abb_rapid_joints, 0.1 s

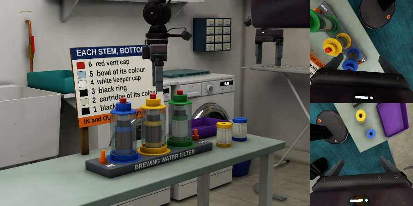R joints 28 94 -34 123 -83 -1 58, 336 -398 1086, 0 0 -100, 89 -46 0, 110. L joints 95 39 -108 112 -75 -2 28, 413 138 1046, 0 0 -100, -71 70 0, 110. Torso joints 891. Base. Camera -487 1181 1218, 65 -74 -16, -75 -66 0
T_ROB_R: MoveAbsJ [27.6,93.6,-33.9,122.8,-82.9,-0.8,58.3], vmax, fine, tool0;
T_ROB_R: g_MoveTo 110.0;
T_ROB_L: MoveAbsJ [94.6,39.0,-107.8,112.5,-74.8,-2.3,28.2], vmax, fine, tool0;
T_ROB_L: g_MoveTo 110.0;
Set_torso [891.1];
Set_base [0.0,0.0,0.0];

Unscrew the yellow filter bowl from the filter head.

T_ROB_R: MoveAbsJ [27.4,95.1,-34.6,123.0,-81.3,-0.2,57.7], vmax, fine, tool0;
T_ROB_L: MoveAbsJ [94.7,38.5,-107.6,113.0,-75.1,-2.4,29.2], vmax, fine, tool0;
Set_base [36.4,41.1,-2.3];
